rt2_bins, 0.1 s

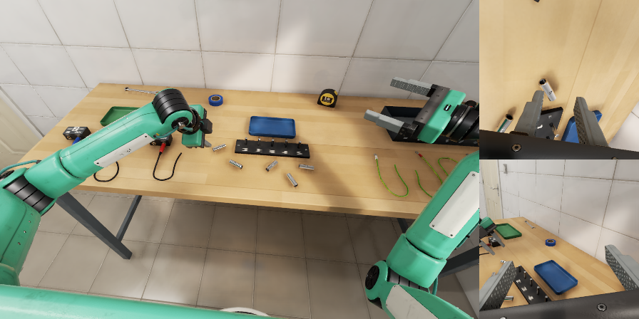R 592 -273 266, 64 77 -7, 75 -60 26, 110. L 635 159 71, 50 -19 -84, 86 4 50, 38. Camera 133 8 540, 66 7 -75, 10 -100 0

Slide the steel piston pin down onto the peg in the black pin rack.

0 128 128 128 128 128 128 0 128 128 125 105 141 143 171
